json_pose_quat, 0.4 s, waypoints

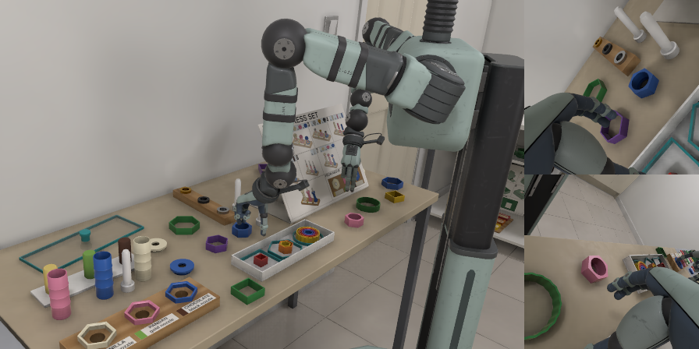R 195 -253 80, -1 2 -100, 6 100 2, 73, tips 13 -3 105, 20 82 106, 6 82 105, -8 34 55. L 426 130 91, -1 0 -100, -82 57 1, 66, tips 13 0 105, 20 -79 105, 5 -79 105, -8 -34 55. Base. Camera 209 1227 681, 17 -91 -38, -98 -20 5
{"right": {"position": [0.195, -0.253, 0.080], "rotation": [0.003, -0.031, -0.999, -0.011], "gripper": 0.073, "thumb": [0.013, -0.003, 0.105], "index": [0.020, 0.082, 0.106], "middle": [0.006, 0.082, 0.105], "ring": [-0.008, 0.034, 0.055]}, "left": {"position": [0.426, 0.130, 0.091], "rotation": [0.004, 0.462, -0.887, -0.001], "gripper": 0.066, "thumb": [0.013, 0.000, 0.105], "index": [0.020, -0.079, 0.105], "middle": [0.005, -0.079, 0.105], "ring": [-0.008, -0.034, 0.055]}, "base": [0.000, 0.000, 0.000]}

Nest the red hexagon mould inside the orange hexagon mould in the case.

{"right": {"position": [0.133, -0.411, 0.081], "rotation": [0.004, -0.217, -0.976, -0.006], "index": [0.020, 0.081, 0.106], "middle": [0.006, 0.083, 0.105]}, "left": {"position": [0.426, 0.131, 0.090], "index": [0.019, -0.079, 0.105]}}
